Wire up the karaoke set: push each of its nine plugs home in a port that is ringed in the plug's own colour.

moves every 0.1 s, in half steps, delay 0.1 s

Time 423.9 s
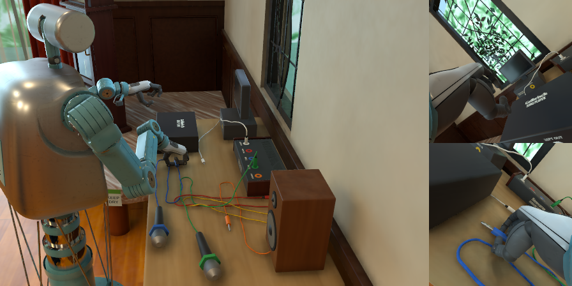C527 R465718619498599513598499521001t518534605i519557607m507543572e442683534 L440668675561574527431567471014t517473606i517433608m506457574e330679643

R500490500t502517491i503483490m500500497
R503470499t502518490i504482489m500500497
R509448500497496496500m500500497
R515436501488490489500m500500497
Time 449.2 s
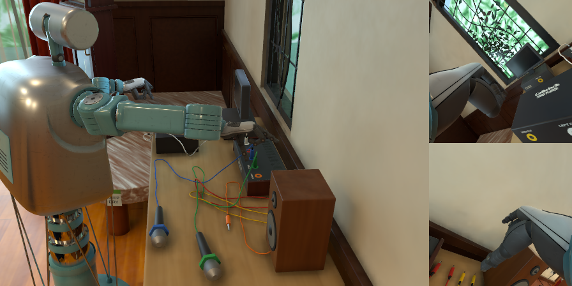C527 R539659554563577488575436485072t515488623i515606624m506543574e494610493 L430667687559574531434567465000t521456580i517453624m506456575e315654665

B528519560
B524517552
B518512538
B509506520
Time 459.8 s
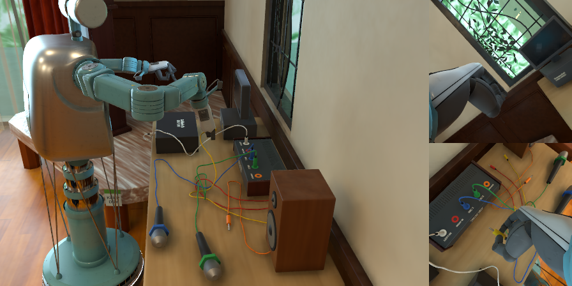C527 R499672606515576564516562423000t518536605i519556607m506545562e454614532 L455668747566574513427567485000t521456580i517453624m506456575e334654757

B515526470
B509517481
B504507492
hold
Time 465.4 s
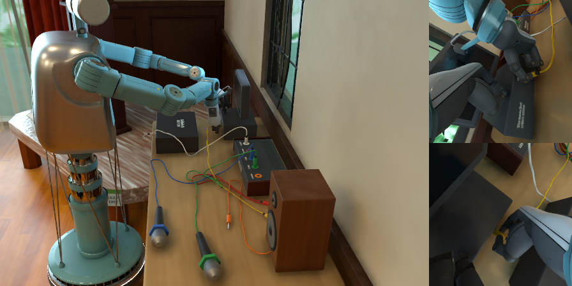C527 R506707691508579561502561421000t517536605i519556607m506545562e461648623 L515693705539592499436528571000t521456580i517450625m506456575e415641744

R519500503 Li500503499
R521500502
R525498504 Li501504499
R523498503 Li501505499
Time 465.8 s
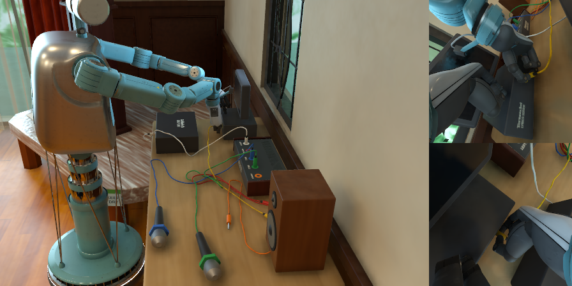C527 R507707692508579561502561421000t517537605i519556607m506545562e461647625 L515693706539592499436528571000t521456580i517450625m506456575e415641744

R520498502
Rt504520487i505479486 Li501505498
R509500500 L496538495
R498504499 L499530497
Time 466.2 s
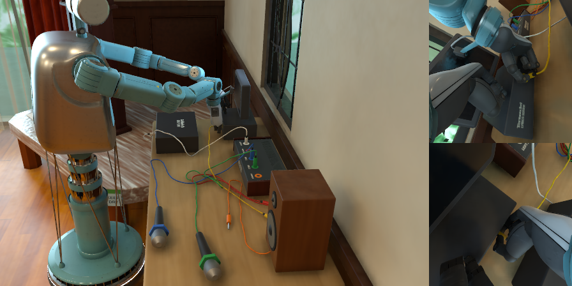C527 R508707692508579561501561421000t516537605i519557608m506545562e461646626 L515693706539592499436528571000t521456580i517450625m506456575e415641744

R498504499 L504518497i501506498
R500504500 L504504500i500502499
L502502501i500503499
L502502501
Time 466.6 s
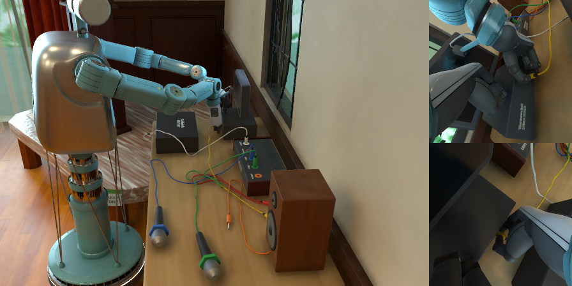C527 R507707692509579561502561421000t517536605i519556608m506545562e461647624 L516693705536593500436526572000t521456580i517453624m506456575e417640742

hold
Li501503499
hold
Rt501511494i502489494
Rt499500500i500499500 Li500501499
Rt500499500i500501500
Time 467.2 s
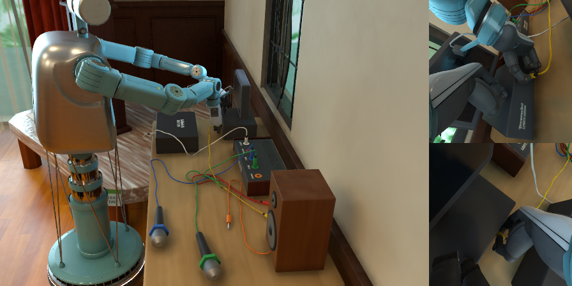C527 R507707692509579561502561421000t517536606i519556608m506545562e461647624 L516693705536593500435525572000t521456580i518455624m506456575e417640742

Rt500499500i500501500 Li499500500
Rt501498500i500501499 Li499498501
Rt501497501i500502500
Rt500494500i499507500m500499504 Li500499500
Rt500493500i499507500m500498507
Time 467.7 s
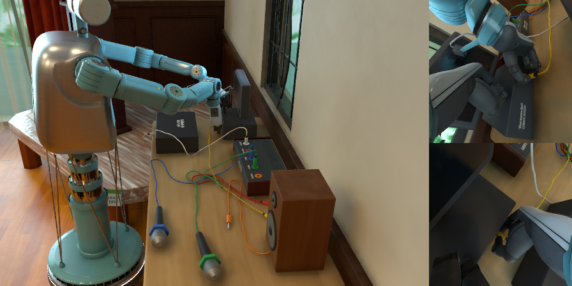C527 R507708692508579561502561421004t517533606i518559608m506545562e461647624 L515693705536593500435525572000t521456580i518455623m506456575e417640742

Rt500497500i499504500m500498507 Li500499500
Rt500501500m500500507 Li499497501
Rm500500505
Ri500499500
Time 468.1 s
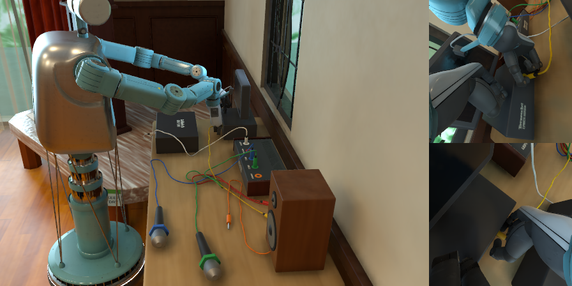C527 R507708692508579561502561421011t517529606i517565608m506543572e461647624 L516693705536593500435525572000t521456580i518454623m506456575e417640742

R500500500 Li500499500
R499498497m500500501 Li499500500
R497494494 Li501504498
R495488488 Li500501500
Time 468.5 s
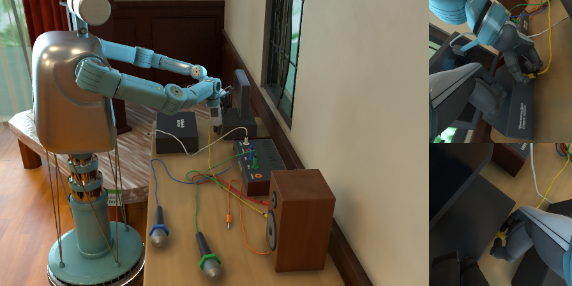C527 R507707691508579561502561421009t517530606i518564608m506543574e461647623 L516693705536593500435525572000t521456580i518454623m506456575e417640742

R488476480 Li501506498
R482464470e520500447 Li500503499
R475460466497492494500t500498501i500501500e520498442 Li501505497
R473462470488476480500 Li501505498
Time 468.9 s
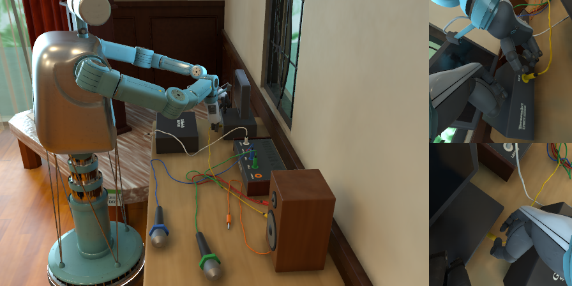C527 R504702687509579561503561421009t517530606i518564608m506543574e463648617 L516693705536593500435525572000t521456580i518457622m506456575e417640742

R468468476481464472500t500497500i500503500 Li501504498
R466474479480460469500 Li501503498
R470476479480458469500
R478476474481458467500
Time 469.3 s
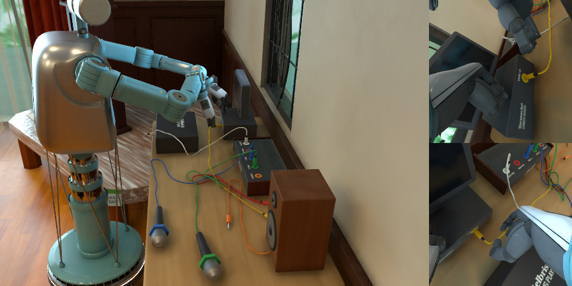C527 R497695681511584553538545419014t517527606i517567608m506543574e466647606 L516693705536593500435525572000t521456580i519462620m506456575e417640742

R488474468480458466500 Li500502500
R494474465480460466500
R500472466480460466500e513470459 L492496493501500503500
R505472466481460467500e512466457 L477488483504502509500i500501499
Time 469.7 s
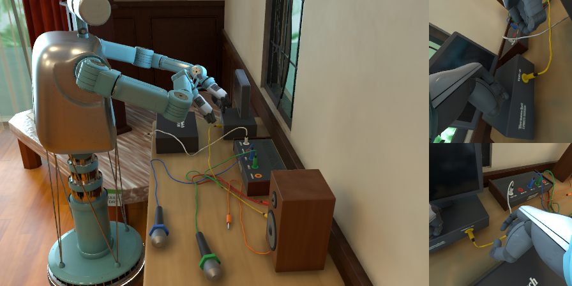C527 R495690674517587545566524429014t517526606i517568608m506543574e468644600 L515693705536593500435525572000t521456580i519463620m506456575e417640742

R507474465480460469500 L460472469507500513500i499499500e501452528
R508476464479460468500 L445458459511498517500i498493503
R510476465481460467500 L441450454513488518500i498491505e500436525
R511478467482462470500 L448446454512474511500e502454513
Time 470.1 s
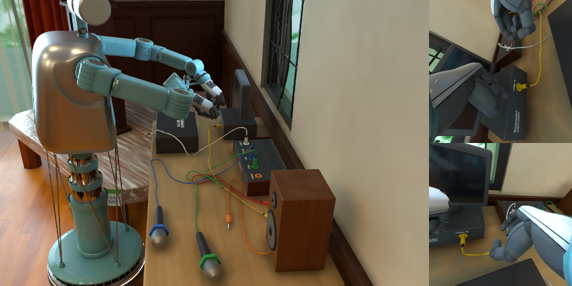C527 R497684667526588539587496450014t517526606i517568608m506543574e470638590 L506687699526596506433514573000t521456580i518458622m506456575e416632747

R511480467482462470500 L464448458512462499500i499496501e504468500
R513478468482462470500 L483458464506456489500
R512476465481460467500 L500472470499454481500
R515478465481460467500 L509484480494454474500i500498501
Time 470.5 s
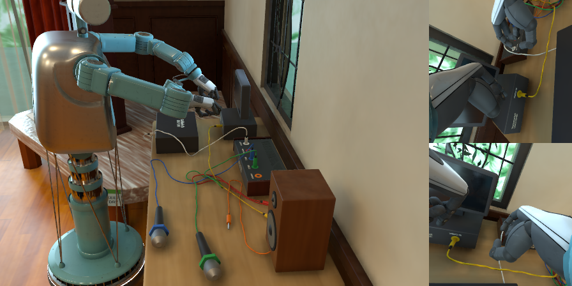C527 R500679659536586536593468482014t517526606i517568608m506543574e469631575 L500677690526595519414514550000t521456580i518455624m506456575e418625747

R515478463481460467500 L511492483491454470500
R515476463481460467500 L509496487488456468500
R513476464481460467500e470472429 L507498490485458469500e504542475
R513476464481458467500e466470429 L506500494483460468500
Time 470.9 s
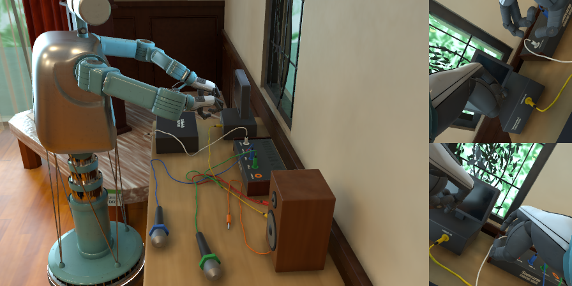C527 R503674652545582536585449510014t517526606i517568608m506543574e465628564 L502675688538590522408533523000t521456580i518453624m506456575e418632743

R515478465481460467500 L504502497482462465500
R513482468484466471500 L498502499482462465500
R511484472487472477500 L496502500481464467500
R509486475491480486500 L494502503484468471500
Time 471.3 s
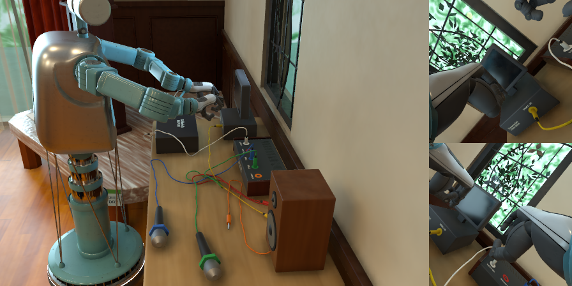C527 R506670645553576539566435538014t517526606i517568608m506543574e458623551 L503675687552582523417555492000t521456580i518453624m506456575e418641738

R509488480495490493500 L494502503486474475500
L494500503490482481500
L495500502494488485500
R500500500 L496500503498494492500
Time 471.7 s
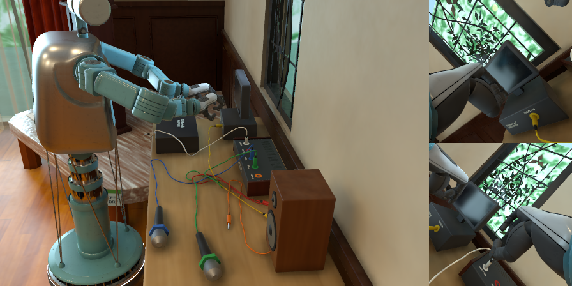C527 R507668642554574540560433544014t517526606i517568608m506543574e453622545 L502675688561575524429566474000t521456580i518453624m506456575e417649733

hold
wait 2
Lt500500504i499495502
Lt499504522i498479504
Lt496524540i497459503
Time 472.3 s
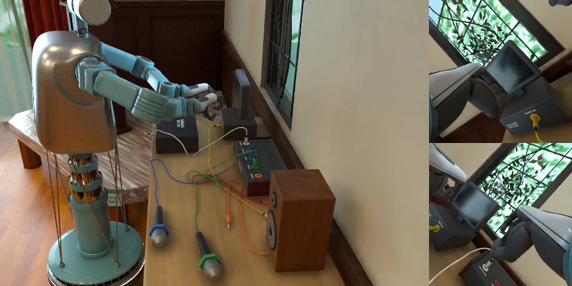C527 R507668642554574540560433544014t517526606i517568608m506543574e453622545 L501675688562574525431567472000t521456581i517452625m506456575e417650732

Lt495548537i498455500
Lt496550519i500461495
Lt498531503
Lt499514498
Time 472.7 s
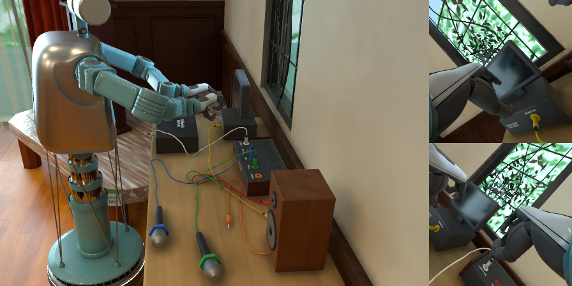C527 R507668642554574540560433544014t517526606i517568608m506543574e453622545 L501675688562574525431567472052t516498625i515405627m506456575e417650733

Lt500506499
hold
B500499499
B501493492
B503482480
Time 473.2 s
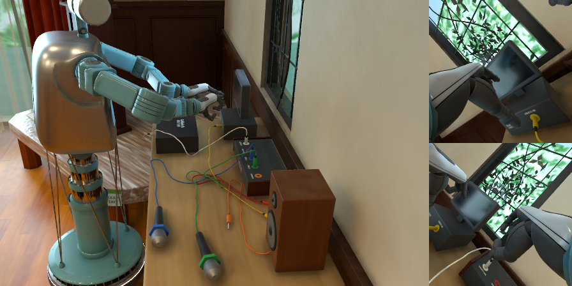C527 R507668641554574539560433544014t517526606i517568608m506543574e453622545 L502675688562574525431567472069t515512623i516399625m506456575e417650732

B505469467
B506458455
B506450445
B507443437
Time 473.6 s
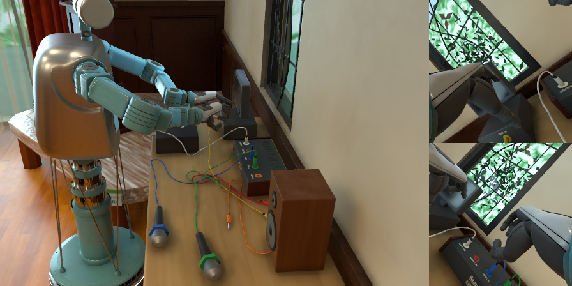C527 R513668612558575533565433537014t517526606i517568608m506543574e450622527 L513675659565574518429567480069t515512623i516399625m506456575e430650716

L499500497 B507438432
B507436430
B507437430
B507440433
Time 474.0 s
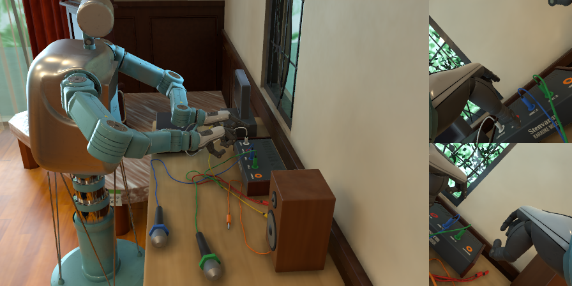C527 R515668557563575521571433523014t517526606i517568608m506543574e435622487 L524675602567574504426567495069t515512623i516399625m506456575e455650677

R499498502 B506445439
B506452447
B505462457
B504473469
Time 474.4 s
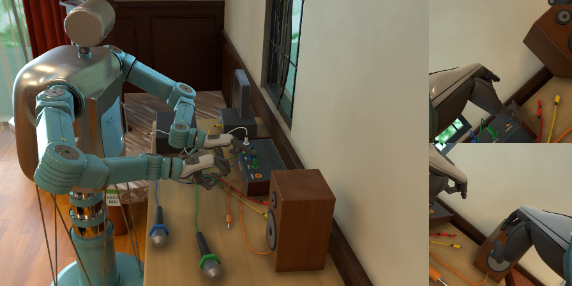C527 R507668509566574509574433510014t517526606i517568608m506543574e415621454 L524675553567574493426567509069t515512623i516399625m506456575e470650636

B502485482
hold
hold
hold
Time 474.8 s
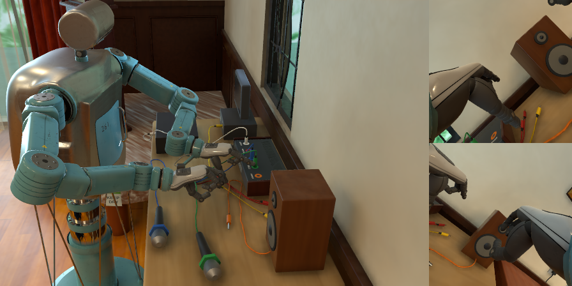C527 R503668498567574506574433507014t517526606i517568608m506543574e406621444 L522675541566574489427567512069t515512623i516399625m506456575e473650622

hold
hold
hold
hold
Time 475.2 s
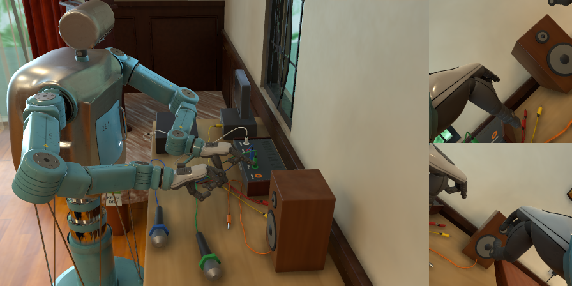C527 R503668499566574506574433507014t517526606i517568608m506543574e407621444 L522675541566574489427567512069t515512623i516399625m506456575e473650623

L496510495500500509500t500496501i500503500
L492524489498498521500t500490501i500509500
L490540485496498532500t500488501i500509500
L491552486497496539500t500488499i500506497
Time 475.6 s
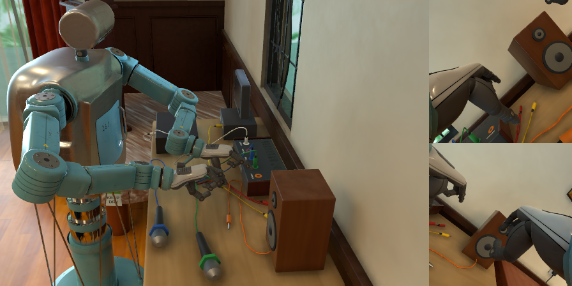C527 R503668499566574506574433507014t517526606i517568608m506543574e407621444 L521679540559580489421560511058t516505624i516407627m506456575e472651622

L492562489498496546500t500489494i500507490
L493570487497496553500t499488487i500511482e492506482
L493574487496496554500t500489484i500510485e492504477
L493574487495496552500t501491488i501510492e494498477
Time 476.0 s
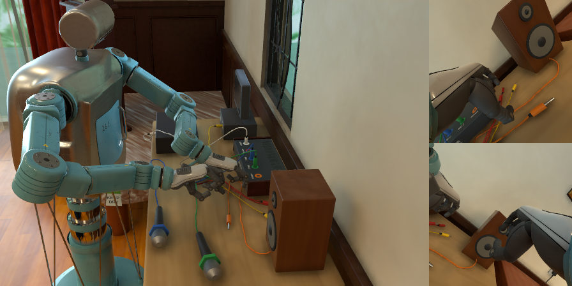C527 R503668499566574506574433507014t517526606i517568608m506543574e407621444 L518693537529595488405530507035t515489615i516421612m506456575e470653618

L491568488497496544500t501489494i501510498e497492476
L494556490496498532500t501490498i501505500e501486478
L493548492498500520500t500496500i500505500e500490484
L494538494i500503500e497498489
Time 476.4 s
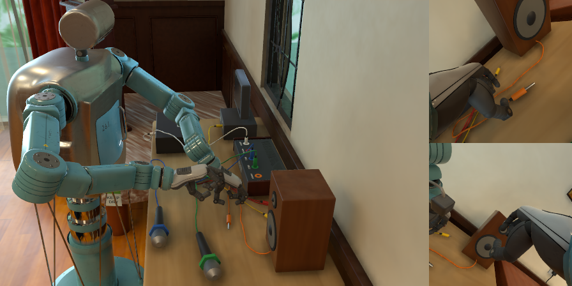C527 R503668499567574506574433507014t517526606i517568608m506543574e407621444 L516706535501599486400502505018t517477607i517430608m506456575e469652613

L496522495t500501500
Lt500498499
Lt500499499i500502499m500500499
Lt501496499i501505498m500500497
